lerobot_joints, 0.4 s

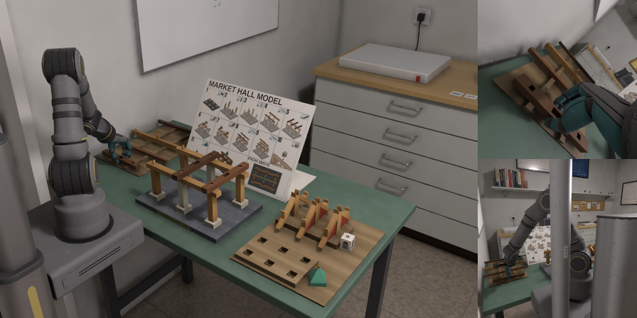R joints -49 19 -2 125 -72 27 110, 390 254 25, 0 0 -100, 100 0 0, 16, tips 13 24 104, 18 53 105, 3 53 105. Torso joints 507. Base. Camera -498 -949 803, 69 54 -48, 61 -79 0
{"j1.pos": -48.8, "j2.pos": 19.2, "j3.pos": -2.1, "j4.pos": 124.8, "j5.pos": -71.8, "j6.pos": 26.5, "j7.pos": 110.4, "grip.pos": 20, "thumb_x.pos": 12.8, "thumb_y.pos": 23.9, "thumb_z.pos": 104.1, "index_x.pos": 17.6, "index_y.pos": 52.6, "index_z.pos": 104.9, "middle_x.pos": 3.5, "middle_y.pos": 52.9, "middle_z.pos": 105.3, "t1.pos": 507.3, "forward.pos": 0.0, "left.pos": 0.0, "turn_left.pos": 0.0}

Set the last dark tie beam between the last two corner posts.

{"j1.pos": -45.6, "j2.pos": 11.1, "j3.pos": 0.8, "j4.pos": 125.1, "j5.pos": -59.9, "j6.pos": 30.4, "j7.pos": 96.3, "grip.pos": 1, "thumb_x.pos": 13.8, "thumb_y.pos": 36.7, "thumb_z.pos": 100.6, "index_x.pos": 17.5, "index_y.pos": 44.8, "index_z.pos": 102.5, "middle_x.pos": 3.4, "middle_y.pos": 47.8, "middle_z.pos": 104.2, "t1.pos": 507.4, "forward.pos": 0.2, "left.pos": 0.0, "turn_left.pos": 0.0}
